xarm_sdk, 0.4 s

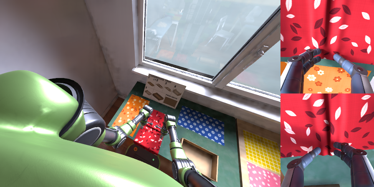R 368 -69 27, 2 0 -100, 100 2 2, 32, tips 0 -26 146, 12 24 146, -12 24 147. L 365 127 26, 2 0 -100, -100 -2 -2, 31, tips 0 25 145, 12 -24 146, -12 -23 147. Base. Camera 97 32 1010, 50 25 -83, 45 -89 0
right.set_servo_cartesian([368.4, -69.5, 27.2, 179.1, 0.1, 91.3])
right.set_gripper_position(218)
right.move_thumb(0.0, -25.6, 146.0)
right.move_index(11.5, 24.0, 146.3)
right.move_middle(-11.5, 23.7, 146.7)
left.set_servo_cartesian([365.2, 127.2, 26.4, -178.8, 0.2, -88.8])
left.set_gripper_position(212)
left.move_thumb(0.0, 25.0, 145.3)
left.move_index(11.5, -23.7, 146.4)
left.move_middle(-11.5, -23.3, 146.7)
base.move(0.0, 0.0, 0.0)

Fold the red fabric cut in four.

right.set_servo_cartesian([370.3, -69.5, 14.7, 179.1, 0.2, 91.3])
right.move_thumb(0.0, -25.9, 145.9)
right.move_index(11.5, 24.8, 147.1)
right.move_middle(-11.5, 23.6, 146.7)
left.set_servo_cartesian([366.3, 126.9, 13.9, -178.9, 0.2, -88.8])
left.move_thumb(0.0, 25.3, 145.5)
left.move_index(11.5, -23.6, 146.4)
left.move_middle(-11.5, -23.9, 146.8)
base.move(-0.1, -0.2, 0.0)
